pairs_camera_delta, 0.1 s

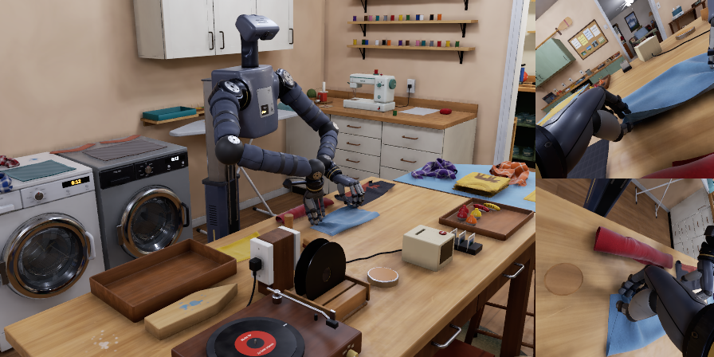R 172 157 1857, 24 97 9, -19 -4 98, 14, tips 15 34 124, 22 62 126, 4 64 126, -14 64 122, -29 68 110. L 334 105 2015, 22 97 -10, -65 22 73, 12, tips 15 -36 124, 22 -62 126, 4 -64 126, -14 -65 122, -29 -67 110. Base. Camera 734, -2 -95 -30

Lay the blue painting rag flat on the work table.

R: position x=+0 y=+0 z=+0 grip=+24 thumb thumb_x=+0 thumb_y=-14 thumb_z=+1 index index_x=-1 index_y=+11 index_z=-1 middle middle_x=+0 middle_y=+10 middle_z=-1 ring ring_x=+1 ring_y=+6 ring_z=-1 little little_x=+1 little_y=+5 little_z=-1 | L: position x=+0 y=+0 z=+0 grip=+28 thumb thumb_x=+1 thumb_y=+17 thumb_z=+0 index index_x=-1 index_y=-12 index_z=-1 middle middle_x=+0 middle_y=-8 middle_z=-1 ring ring_x=+1 ring_y=-6 ring_z=-1 little little_x=+1 little_y=-6 little_z=-1 | base forward=+0 left=+0 turn_left=+0.0
